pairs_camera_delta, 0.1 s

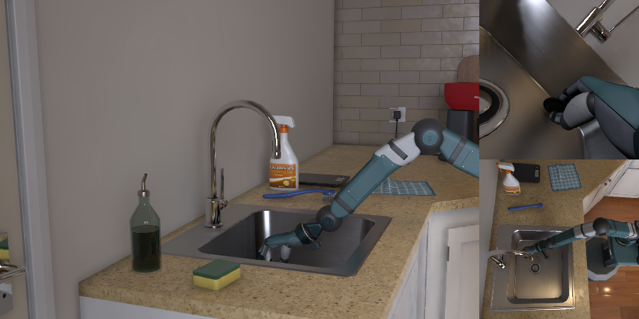R 87 323 1804, -30 92 24, -92 -35 19, 6, tips 16 39 123, 21 59 125, 4 61 124. Camera 1387, -1 -99 -16

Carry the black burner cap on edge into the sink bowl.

position x=+1 y=+3 z=+0 rotation rx=-1.3 ry=+0.8 rz=-4.4 grip=-6 thumb thumb_x=+0 thumb_y=+1 thumb_z=+0 index index_x=+0 index_y=-1 index_z=+0
